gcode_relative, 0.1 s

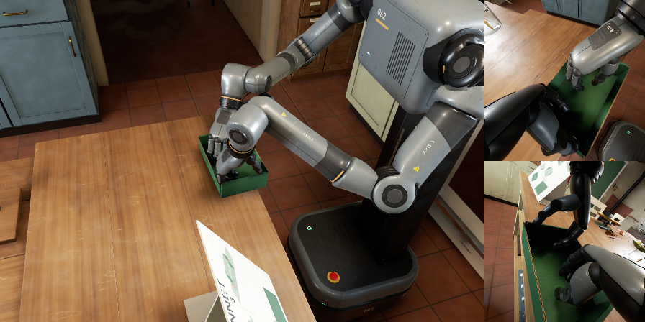R 518 -49 18, -6 8 -100, 67 74 2, 21, tips 17 29 124, 25 67 125, 6 66 124, -14 67 121. L 505 59 48, -52 -4 -85, -80 36 48, 53, tips 16 -8 123, 26 -77 125, 6 -78 124, -15 -79 122. Base. Camera 732 749 799, -22 -68 -70, -96 27 3

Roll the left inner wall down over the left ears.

T1 G91 G1 X0.0 Y0.0 Z0.0 A0.0 B0.0 C0.0 S36.4
T1 M100 (thumb) -0.1 -1.2 -0.6
T1 M100 (middle) 0.0 1.3 0.2
T2 G91 G1 X-0.6 Y-0.8 Z-0.5 A-0.9 B0.0 C-1.2 S39.3
